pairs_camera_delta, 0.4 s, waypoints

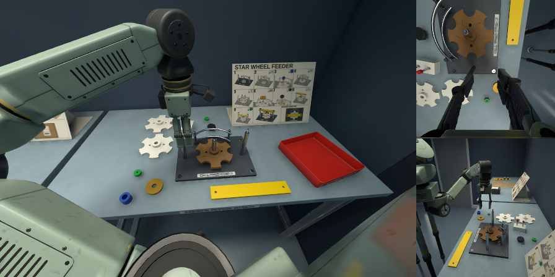R -70 -10 419, 0 73 68, 8 68 -73, 49. Base. Head -25 43. Camera 461, 0 -73 -69

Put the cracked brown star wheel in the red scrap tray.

position x=+84 y=-11 z=+59 rotation rx=+0.2 ry=+0.1 rz=-0.1
